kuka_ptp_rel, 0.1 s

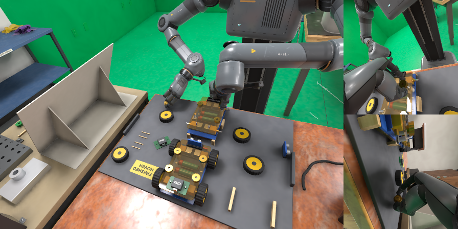R joints 4 64 -54 126 -30 -72 51, 473 -268 31, 38 -60 -71, 92 35 19, 11, tips 18 26 124, 25 64 126, 6 45 66, -13 42 58. L joints 69 38 -65 95 116 -83 -78, 455 -19 103, -4 -2 -100, 80 60 -4, 9, tips 16 -27 123, 25 -61 125, 6 -45 63, -14 -42 56. Torso joints 593. Camera 992 161 595, -56 -45 -69, -53 84 -12

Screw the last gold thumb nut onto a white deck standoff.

R: PTP_REL {A1 -0.01, A2 0.14, A3 0.19, A4 0.18, A5 0.51, A6 0.14, A7 -0.04}
R: GRIP(14.9)
R: SET_thumb({thumb_x -0.1, thumb_y -1.1, thumb_z 0.1})
R: SET_index({index_x 0.0, index_y 1.3, index_z 0.0})
L: GRIP(0.0)
